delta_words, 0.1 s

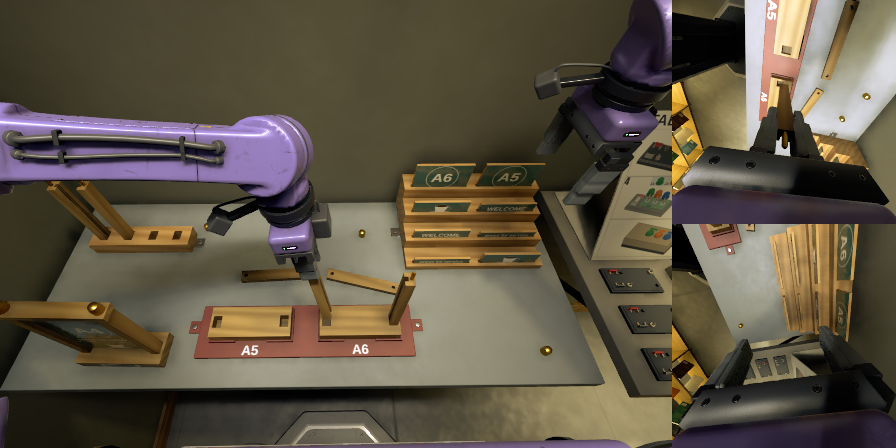R 339 354 351, 0 100 0, -1 0 100, 94. L -40 445 242, 14 99 -9, -1 9 100, 22. Head -1 54. Camera 656, 0 81 58, 100 0 0

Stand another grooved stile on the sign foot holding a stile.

R right 0 tipaway 0 L right 1 down 4 near 10 tipaway 0 close 21
